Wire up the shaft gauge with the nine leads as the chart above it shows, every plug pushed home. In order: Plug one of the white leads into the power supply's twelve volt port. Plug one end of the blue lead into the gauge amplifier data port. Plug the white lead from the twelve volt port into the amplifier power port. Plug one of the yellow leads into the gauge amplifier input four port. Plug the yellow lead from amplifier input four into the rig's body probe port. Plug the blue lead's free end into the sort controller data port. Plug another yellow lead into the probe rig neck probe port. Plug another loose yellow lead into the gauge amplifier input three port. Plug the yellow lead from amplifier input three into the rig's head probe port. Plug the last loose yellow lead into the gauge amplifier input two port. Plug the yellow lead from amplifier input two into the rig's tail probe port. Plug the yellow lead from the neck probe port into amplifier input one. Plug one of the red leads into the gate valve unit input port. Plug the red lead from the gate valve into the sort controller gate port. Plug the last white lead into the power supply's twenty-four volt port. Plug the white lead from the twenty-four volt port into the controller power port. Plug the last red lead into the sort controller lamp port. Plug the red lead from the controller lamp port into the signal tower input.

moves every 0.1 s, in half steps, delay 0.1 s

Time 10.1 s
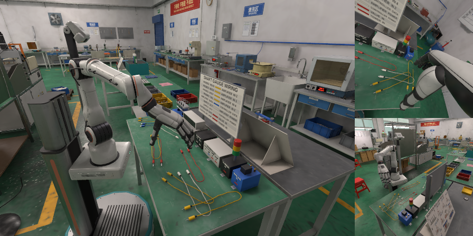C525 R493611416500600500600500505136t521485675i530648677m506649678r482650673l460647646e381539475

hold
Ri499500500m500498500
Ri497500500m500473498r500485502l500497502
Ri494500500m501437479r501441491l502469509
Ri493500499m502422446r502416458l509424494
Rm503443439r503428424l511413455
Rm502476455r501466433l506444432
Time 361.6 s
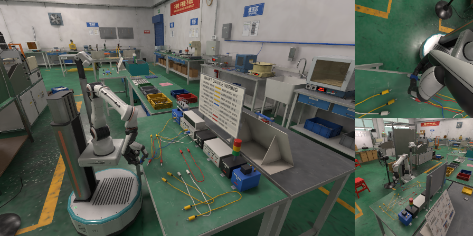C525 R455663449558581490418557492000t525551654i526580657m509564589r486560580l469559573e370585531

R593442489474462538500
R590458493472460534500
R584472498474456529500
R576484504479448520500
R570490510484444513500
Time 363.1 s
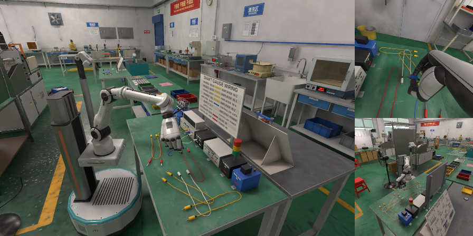C525 R508652459528596506512503401000t525551654i526580657m509564589r486560580l469559573e387591531

R538538539500440496500t502510497i503488493r499501499
R536544540500440496500
R530546538500446496500
R524542535502454495500
R515534526502464495500
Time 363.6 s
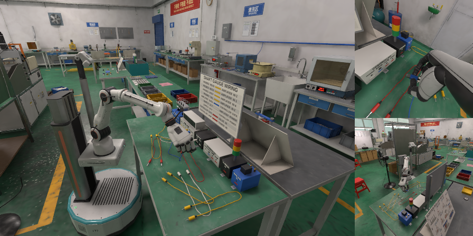C525 R519662470522596519562501421000t525550654i527580657m509564589r485561580l469559573e388592528

R509526518501476497500
R503514510501488497500
R499506503
hold
R497500499502500499500
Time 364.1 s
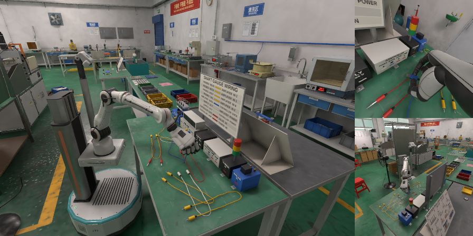C525 R521667474521595522573500432000t525550654i527580657m509564589r485561580l469559573e389592527

R498500501
hold
hold
hold
R496498502
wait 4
R510504506500510500500
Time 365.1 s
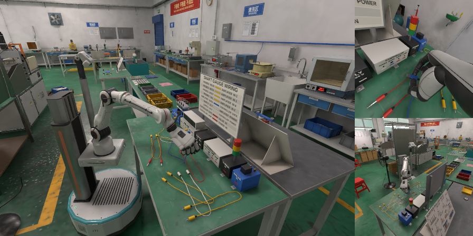C525 R521667474521595523573500432000t525550654i527580657m509564589r485561580l469559573e389592527

R524512512500522500500
R538520519501532502500
R547524521501538502500
R553528525500542500500
R553528525499544498500
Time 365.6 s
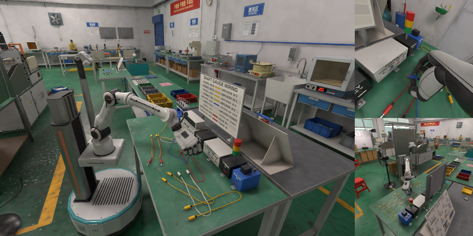C525 R530672477525595518553502416000t525551654i527580657m509564589r485561580l469559573e398597530

R547524521499538498500t503510496i501488492
R538520519498530501500
R530518516498518501500
R522514513
R513508507
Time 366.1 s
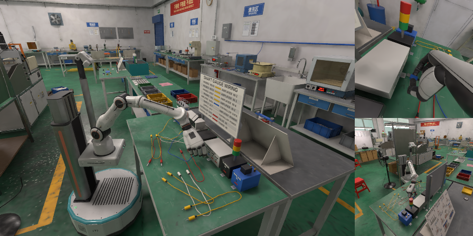C525 R541678482529595510529502404000t526550654i526579656m509564589r485561580l469559573e409605532

hold
hold
hold
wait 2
R500496500496494502500
R503496501494488505500
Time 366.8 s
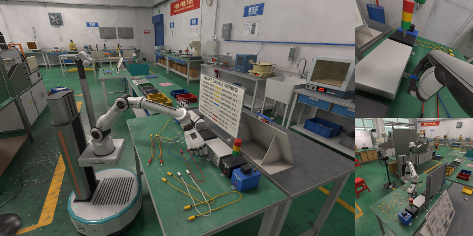C525 R542679482529595510530501404000t526550654i526579656m509564589r485561580l469559573e410605532

R505496502495486507500
R505498502494488505500
R506498504
R507496505500498500500
R506496504
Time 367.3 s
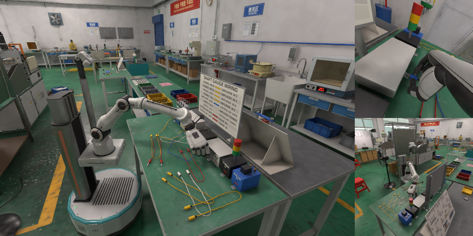C525 R544679483524597508538498408000t526550654i526579656m509564589r485561580l469559573e412607532

R504498503
R504498503
R504498503
R504498504
R504498504
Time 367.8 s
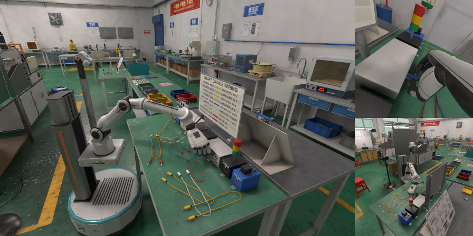C525 R545679483523597509539499408000t526550654i526579656m509564589r485561580l469559573e413608532

hold
hold
R504496504497498499500t501512496i502487493
R508496507t501513495i503486492
R508498507500498500500
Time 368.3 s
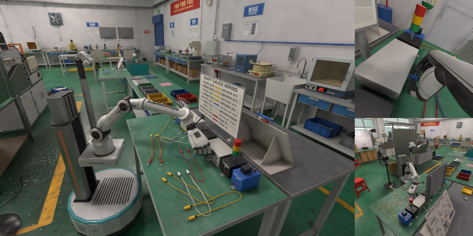C525 R547679484523597508539498408000t525550654i526579656m509564589r485561580l469559573e414609532

R506498508t502513495
hold
R504496507
R504496509
R505496511
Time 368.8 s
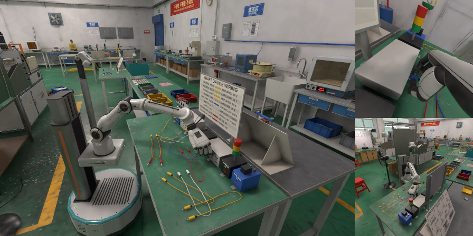C525 R547679484523597508539498408000t525551654i527580656m509564589r485561580l469559573e414610532

R508496512
R509498513
R510498515
R510496515
R513496516
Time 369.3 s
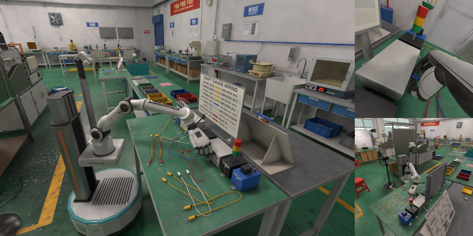C525 R548679484523597508539498408000t523551654i527580656m509564589r485561580l469559573e415610532

R513498516
Rt504514493i502485492
hold
hold
R505498511t503515493i502483491
R506498513
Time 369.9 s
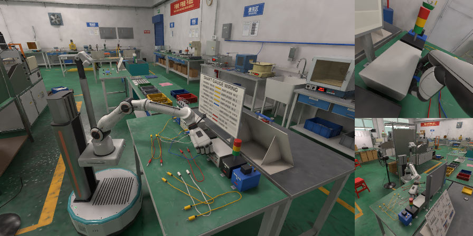C525 R550679485524597508539498408000t523551654i526581656m509564589r485561580l469559573e416611533

R507498514
R509498513
R509498513
hold
R507498514
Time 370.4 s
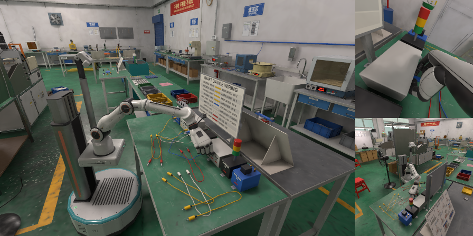C525 R550679485524597508539498408000t522552654i526581656m509564589r485561580l469559573e416612533

hold
R506498513
R501498506500498500500
R496496500500500500500t504511495i503487493
R495496498t501504498i501495498
R496496502t499500500i500501500l500500501
Rt499499500l500500501
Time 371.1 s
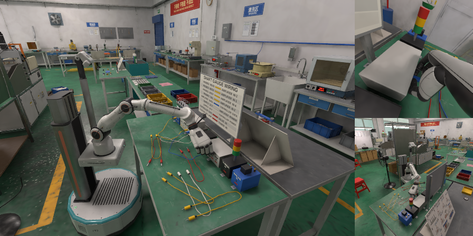C525 R550679485524597509539498408000t523551654i526581657m509564589r485561580l469559573e416611533

Rt499498500i499502500l501500500
Rt500497499i500502499l501500500
Rt500494500i499506499m500499502r500499502l501499501
Rt501496500i499506499m500499508l501497504
Rt502498501r501497508l500499504
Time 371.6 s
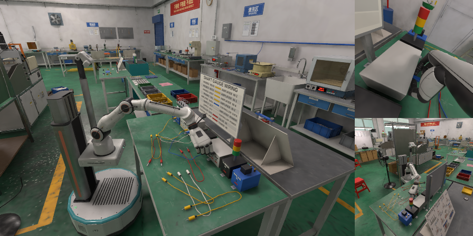C525 R549679485524597508539498408009t522545654i525588656m509563592r485560581l469558574e416611533

Ri500501501m499500509r500498506l501498508
R497498499m499499508r500499504
R492498497501500497500t501500500m500498506r500500503l500500504
R487498496503502496500m500499505r500500503l501500503
R484498495503502496500
